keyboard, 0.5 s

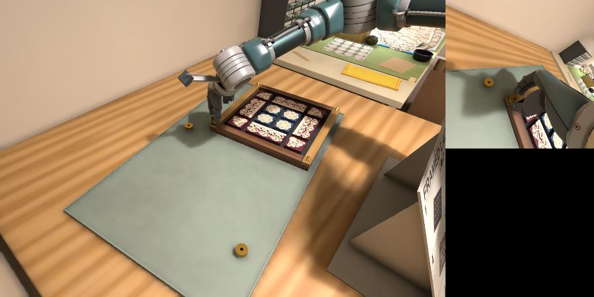R -3 456 664, -1 100 5, -19 -5 98, 22, tips 16 28 125, 25 64 126, 7 66 126, -10 43 56, -22 41 51. Base. Camera 522, 2 66 75, 100 -3 0

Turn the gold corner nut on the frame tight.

> d1 w1 q56 z11 thumb -1 -4 -1 index -1 6 0 middle 0 5 0 ring 0 -3 7 little 0 -1 6
